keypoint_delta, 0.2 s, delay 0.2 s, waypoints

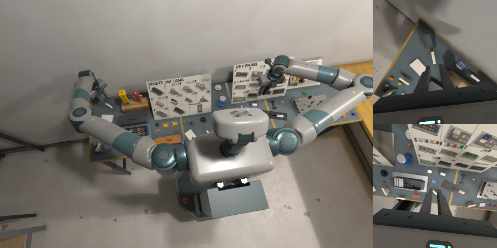R 456 1003 616, 0 100 0, 99 0 16, 16. L -567 1142 651, 1 100 -1, 57 0 82, 28. Base. Camera 1265, -1 92 38, 100 1 0

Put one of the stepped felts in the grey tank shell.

R500500500 L484532508496501503500501500 B500500500
